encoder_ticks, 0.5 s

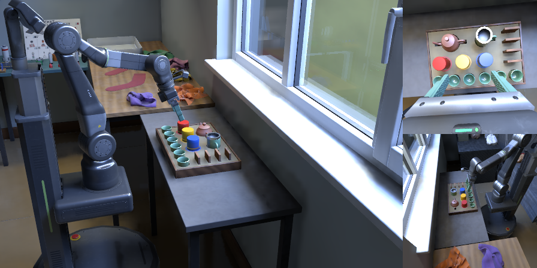R joints -19 -4 110 -9 56 24, 397 18 913, 34 -1 -94, -2 -100 1, 100. Torso joints 253. Base. Camera 4 -1598 1584, 26 87 -42, 96 -29 0
1833,2000,3297,1951,2689,2316,100,253,0,0,2048

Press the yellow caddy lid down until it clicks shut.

done
